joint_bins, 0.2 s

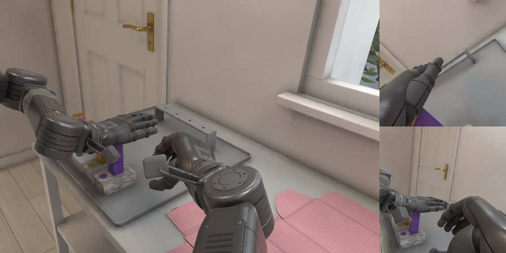R joints 57 78 -54 114 147 -38 -40, 431 -185 159, -8 71 -70, 66 57 50, 36, tips 15 21 124, 21 72 125, 4 72 125, -12 73 122, -28 75 109. L joints 79 14 -91 114 5 -114 97, 507 16 66, 45 15 -88, -85 -22 -47, 28, tips 56 -104 74, 26 -142 100, 4 -154 102, -17 -145 97, -40 -123 85. Torso joints 185. Base. Camera 149 -551 472, 62 65 -44, 74 -68 5

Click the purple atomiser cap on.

128 128 128 128 128 128 128 97 128 128 128 128 128 128 128 128 128 128 128 128 128 128 128 124 129 125 126 124 131 130 75 128 128 128 128 128 128 128 128 128 128 128 128 128 128 128 128 128 128 128
